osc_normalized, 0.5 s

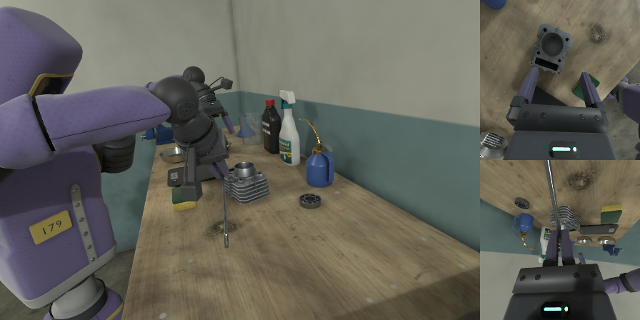R 364 178 171, -9 57 -82, -89 -42 -19, 5. L 226 385 190, 49 -13 -86, -26 -97 0, 68. Camera 634 -180 345, -50 80 -33, 86 50 -10

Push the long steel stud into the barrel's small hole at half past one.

[-0.088, 0.238, 0.322, 0.495, 0.157, -0.240, 1.00, -0.001, -0.002, 0.001, 0.000, 0.000, 0.000, -0.99]
